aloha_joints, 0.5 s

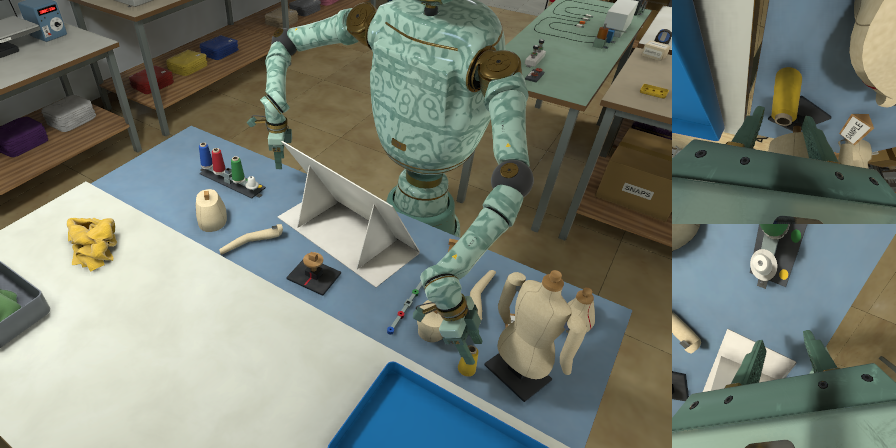R joints 49 65 -69 115 89 -91 -59, 375 -321 131, 0 0 -100, -70 -72 0, 53. L joints 69 46 -94 48 89 -88 -30, 486 559 87, -18 47 -87, -94 -35 1, 54. Torso joints 338. Base. Camera 1227 891 1135, -51 -56 -66, -74 68 0
[1.204, 0.795, -1.636, 0.835, 1.551, -1.543, -0.522, 0.49, 0.851, 1.143, -1.211, 2.011, 1.561, -1.596, -1.033, 0.48, 0.338, 0.000, 0.000, 0.000]

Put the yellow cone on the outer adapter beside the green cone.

[1.153, 0.720, -1.628, 0.700, 1.513, -1.451, -0.590, 0.49, 0.851, 1.143, -1.211, 2.011, 1.562, -1.597, -1.033, 0.48, 0.338, 0.000, 0.000, 0.000]
